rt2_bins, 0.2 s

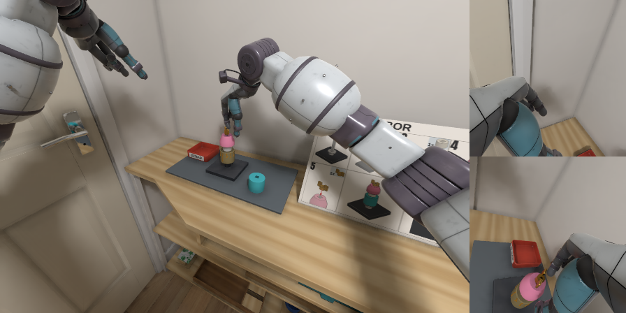R 875 122 191, 0 1 -100, 83 56 0, 32, tips 22 21 153, 22 94 154, 9 54 93. L 769 387 381, 55 -29 -79, -46 -89 1, 47, tips 22 -12 154, 21 -104 154, 8 -54 93. Base. Head 9 30. Camera 267 15 433, 85 14 -50, 16 -99 0

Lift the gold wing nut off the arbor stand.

0 130 141 126 128 128 128 187 128 128 128 128 128 128 128 128 128 128 128 128 128 128 128 154 128 128 128 128 128 128 128 128 128 128 128 128 128 128
